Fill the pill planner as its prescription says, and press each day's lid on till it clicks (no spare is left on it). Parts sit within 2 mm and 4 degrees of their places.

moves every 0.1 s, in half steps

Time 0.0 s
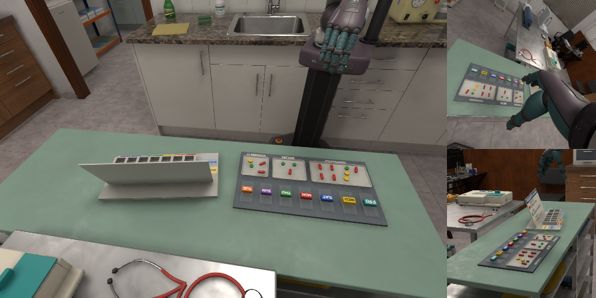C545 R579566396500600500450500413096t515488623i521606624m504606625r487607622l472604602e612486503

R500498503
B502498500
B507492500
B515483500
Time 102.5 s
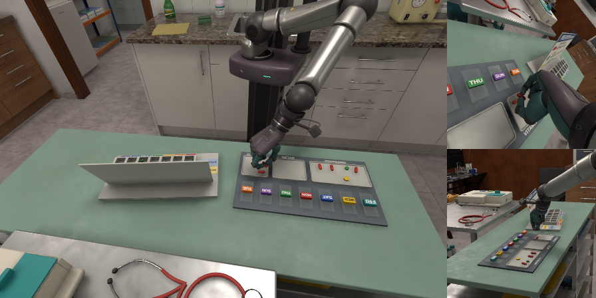C545 R527640371501600500412500453000t518535606i519556608m507544567r490541560l479540555e603548447

R369498514500484500500e394418424
R369498514499482501500
R371498516500482500500
R369498517500482500500
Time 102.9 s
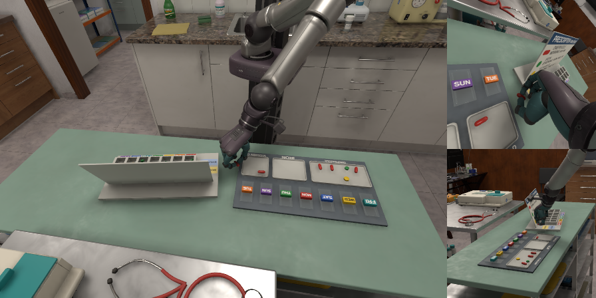C545 R504640373501600500417501444000t518535606i519556608m507544567r490541560l479540555e581532433

R369498517500482500500
R369496514499482501500
R368496513499482501500
R367494510499482501500
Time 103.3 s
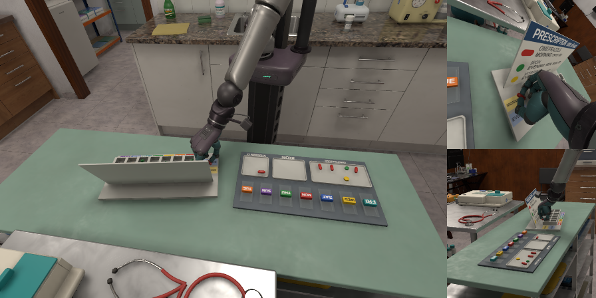C545 R482640376500600501423500436000t518535606i519556608m507544567r490541560l479540555e544517429

R367496510500484500500
R367496510499484499500
R367498507499484499500
R367498507499484499500
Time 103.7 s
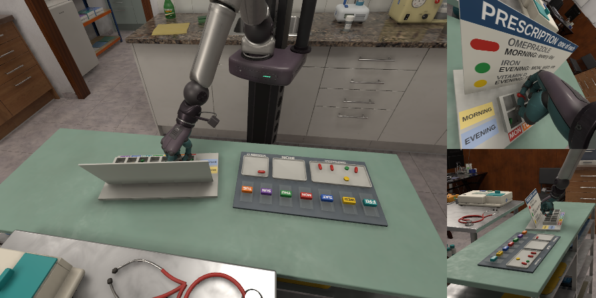C545 R459640377500600501430501428000t518535606i519556608m507544567r490541560l479540555e512515435

R371498506499486501500
R380500505499490501500
R400510504
R422520503499496499500
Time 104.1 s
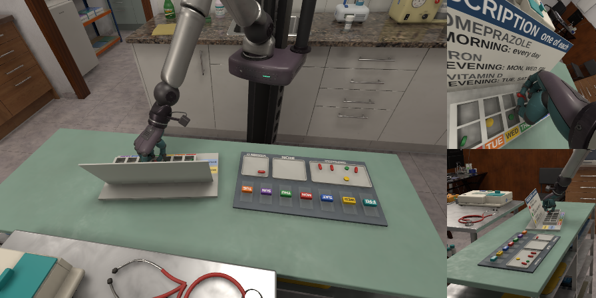C545 R439641377500600500435500424000t518535606i519556608m507544567r490541560l479540555e493519441

R455530503
R479530503
R496520502
hold
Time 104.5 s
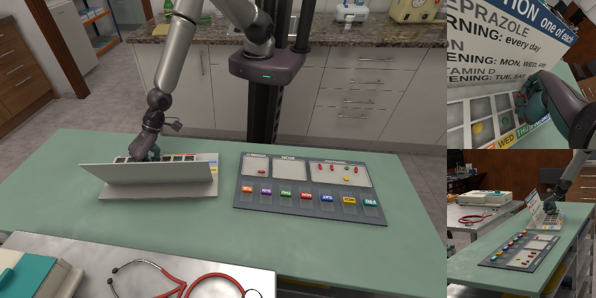C545 R435645377501600500435500424000t518535606i519556608m507544567r490541560l479540555e486524443

hold
R501500501
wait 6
Rt500501499i500499499
Rt499500500i500499500
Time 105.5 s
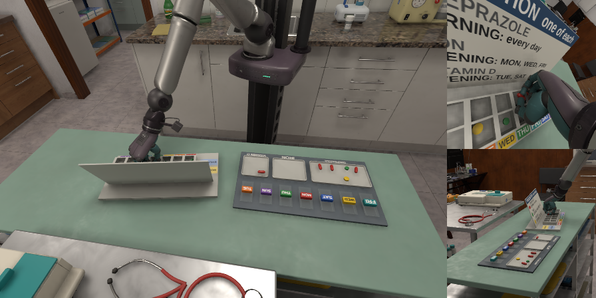C545 R435646377500600500435500424000t518535606i519556608m507544567r490541560l479540555e486525443

Rt500498500i500502500
Rt501496501i500504500
Rt501495502i500505500
Rt500498500i499505500m500500501r500500501
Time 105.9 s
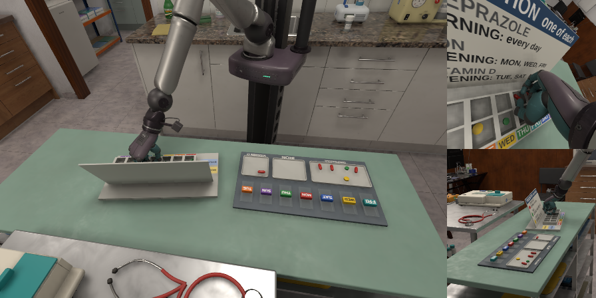C545 R435646377500600500435500424005t518532607i519560608m507544567r490541560l479540555e486525443

Rm500500504r500500502l500500502
Rm500500505r500499504l500499504
Rm500500505r500499504
Rr500500502
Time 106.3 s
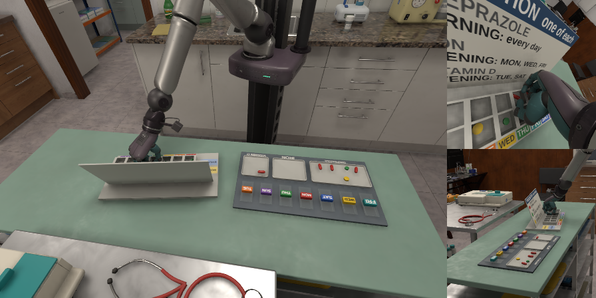C545 R435646377500600500435500424007t518531607i518563608m507544571r491540563l479539557e486525443

Rm500500502r500500502l500500501
Rl500500501
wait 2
R503482503t500499500i500501500
R506466503
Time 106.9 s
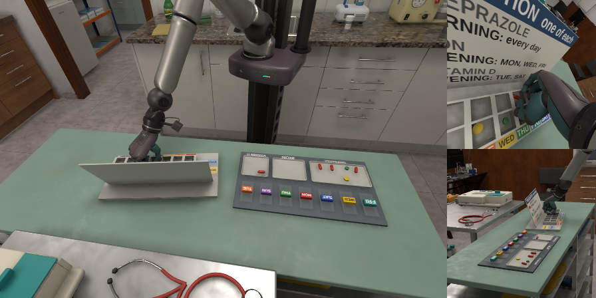C545 R435644377500600500435500424008t518531607i518563608m507544574r491540566l478539559e486524443

R526452501500502500500
R550452501
R585466501500506500500
R609482501499508501500
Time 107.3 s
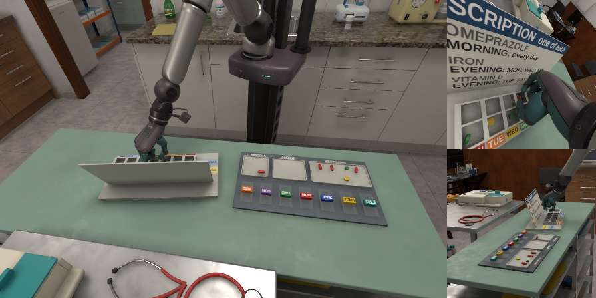C545 R444637377500600500434500425008t518531607i518564608m507544574r491540566l478539559e494517442

R628494501499512501500
R632498503500514503500
R632498503501516501500
R633500504501516501500
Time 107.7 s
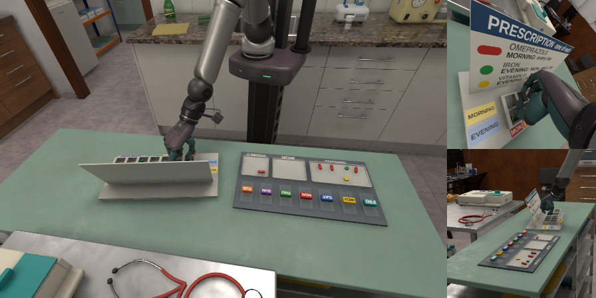C545 R467637377499600499428499431008t518531607i518564608m507544574r491540566l478539559e517513435

R633500504500516500500
R633500504500516500500
R632500503499516501500
R633500501499516501500
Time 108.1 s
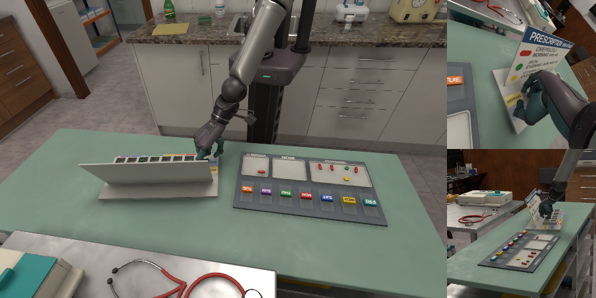C545 R490637377499600499421499439008t518531607i518564608m507544574r491540566l478539559e548515431

R635500502500516503500
R636498501499516501500
R635496500499516501500e714622576
R635496500499516501500e682624590
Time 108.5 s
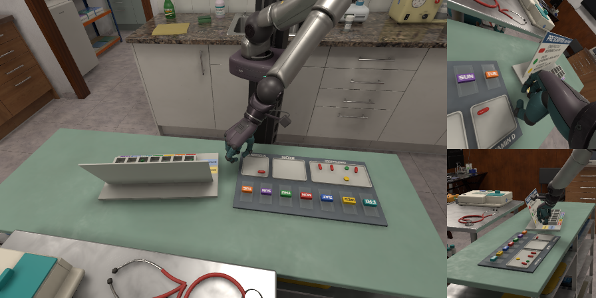C545 R513637377498600499415497447008t518531607i518564608m507544574r491540566l478539559e587531439

R633496501499514501500e650620599
R635498502500516503500
R635498502500516500500
R632500503500516500500
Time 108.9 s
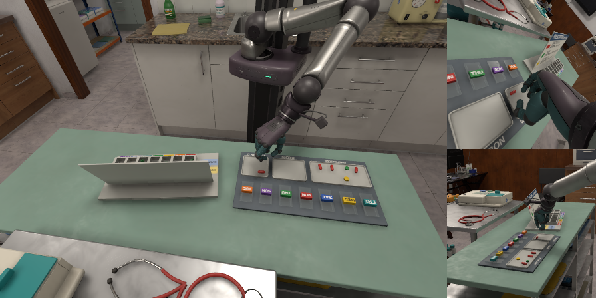C545 R534637377497600499411496454008t518530607i518564608m507544574r491540566l478539559e610551456

R632500503500516500500
R629500503500516500500
R629500503500514500500e530554559
R625498502500512500500e521542546
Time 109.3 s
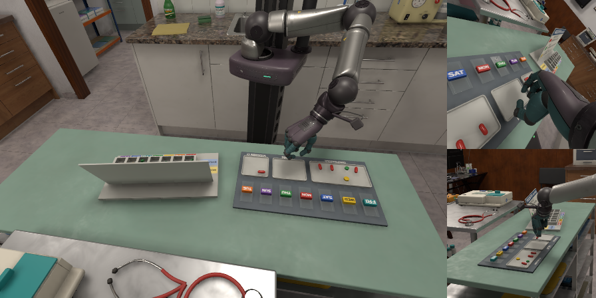C545 R560637377496600498407496464008t518530607i518564608m507544574r491540566l478539559e618561468

R613502502500508500500e512514532
R598506502e502484515
R571514502500502500500e497474503
R548518500
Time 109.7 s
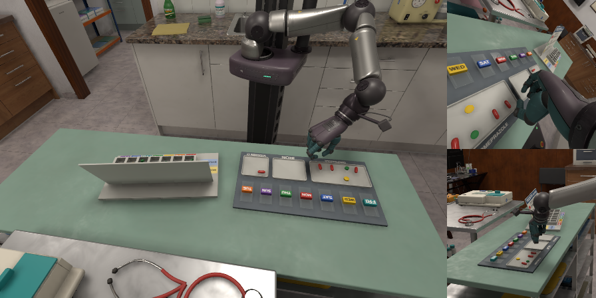C545 R575638377496600499406495466008t518530607i518564608m507544574r491540566l478539559e619561473

R524516500
hold
R501502501
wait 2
R499510501500498497500
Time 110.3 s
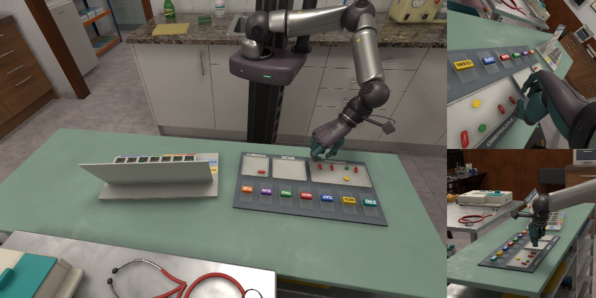C545 R578640377496600499406495466008t518530607i518564608m507544574r491540566l478539559e619561473

R499522501501496496500
R497536500501492493500
R497540500502490491500
R497538500
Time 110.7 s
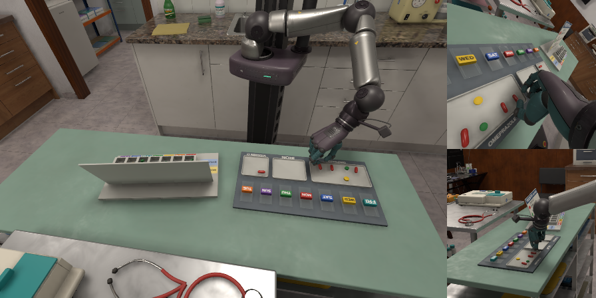C545 R578646377499600499407499463008t518530607i518564608m507544574r491540566l478539559e619562471

R499534501
R499526501
R499520501
hold
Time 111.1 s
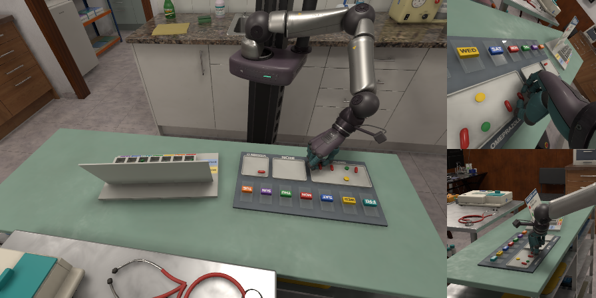C545 R578651377500600500408500462008t518530607i518564608m507544574r491540566l478539559e619563470

hold
Ri499500500
Rt500505500i500495500
hold
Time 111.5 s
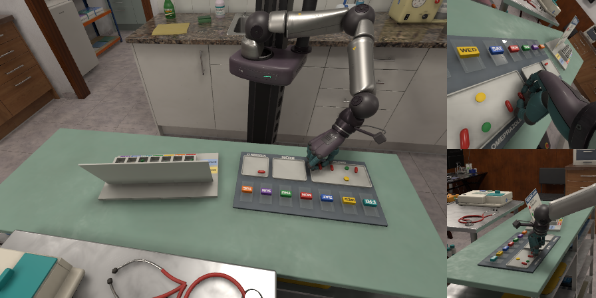C545 R578651377500600499408500461005t518532607i518561608m507544574r491540566l478539559e619564470

hold
Ri501495500
Ri501495500
Rt500499499i500498500
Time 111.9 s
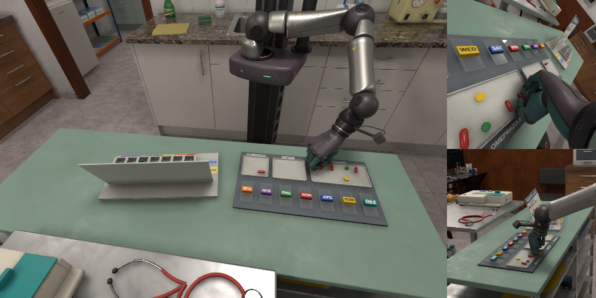C545 R578651377500600500408500462001t517535607i519556608m507544574r491540566l478539559e618564470

Rt500500498i500499499r499500499
Rm500500497r499500497l501500498
Rt500503499i500498499r500500497
Rm500500497r500500497l501500497
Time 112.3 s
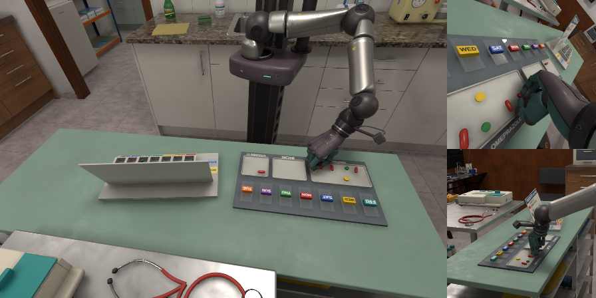C545 R578651377500600500408500462001t517534606i519556607m507544572r490540564l479539558e618564470

Rm500500497r500500497
Rm500500497l500501498
Rt501503499r500501498l500501498
Ri500497499m500500498
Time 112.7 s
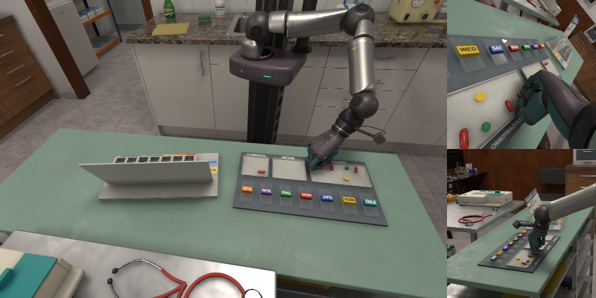C545 R578651377500600500408500462000t517535606i519556608m507544568r490540561l479540555e618564470

hold
hold
hold
hold
R497488500
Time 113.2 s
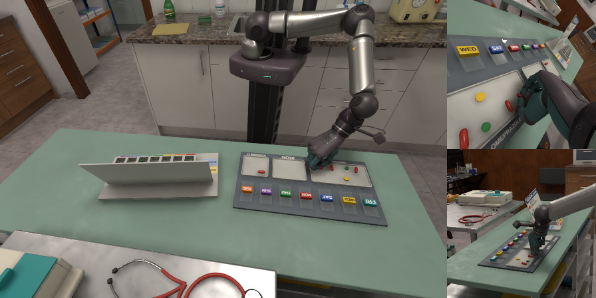C545 R578651377500600500408500462000t518535606i519556608m507544567r490541560l479540555e618564470

R496474502
R493452502
R485440502e498468509
R452444500500498500500e493464496
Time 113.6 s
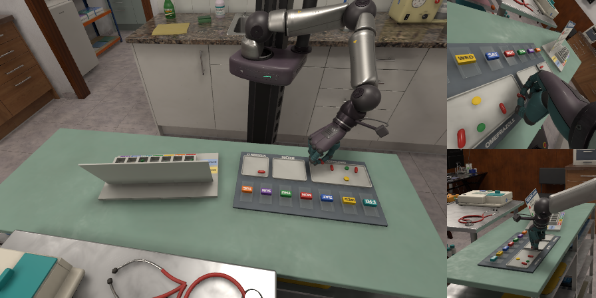C545 R577644377500600500408500461000t518535606i519556608m507544567r490541560l479540555e618559471

R416460500500494500500e488464484
R384478501500492500500
R371490503500488500500
R364496502500486500500
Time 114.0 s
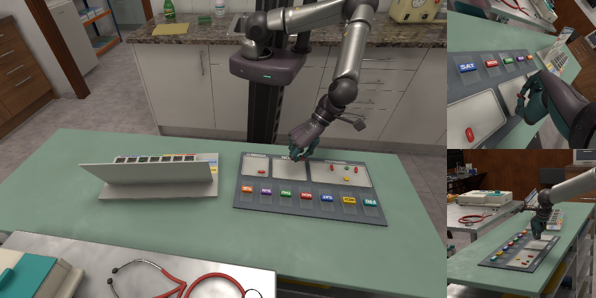C545 R558640377501600500410501456000t518535606i519556608m507544567r490541560l479540555e615552466

R364500502500484500500
R365500500500486500500
R367498502499486501500
R367498502499486501500
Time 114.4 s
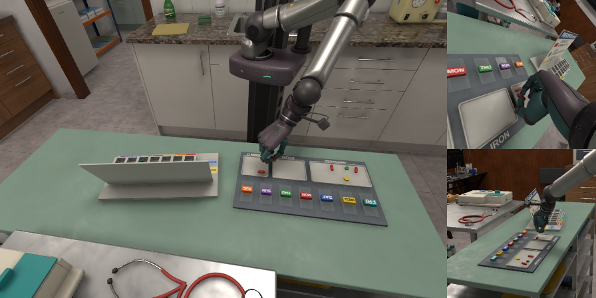C545 R534640377501600500414501448000t518535606i519556608m507544567r490541560l479540555e604541453

R366498503499484501500
R364498502500484500500
R364498502500484500500
R364498502500484500500
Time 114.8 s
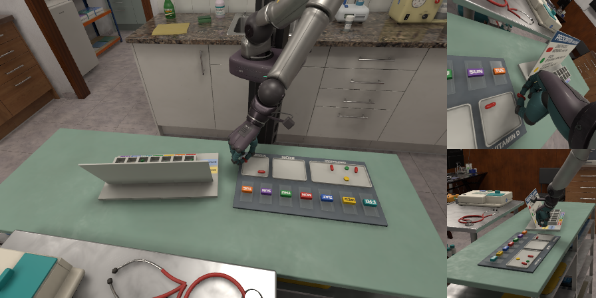C545 R511640377501600501420501440000t518535606i519556608m507544567r490541560l479540555e580526437

R366498503499484501500
R366496503499484501500
R366496503497486500500
R364496502499486499500
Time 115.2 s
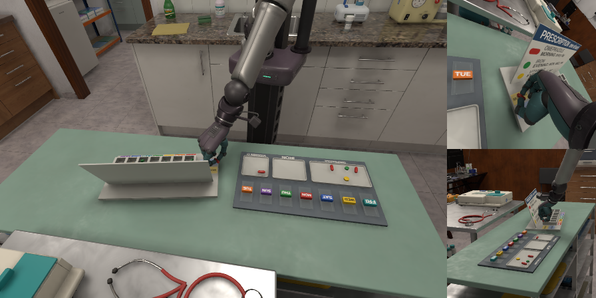C545 R488640377500600500426500433000t518535606i519556608m507544567r490541560l479540555e547516431

R364498502499486499500
R364498502500484500500
R366498503499486501500
R368496503499488501500
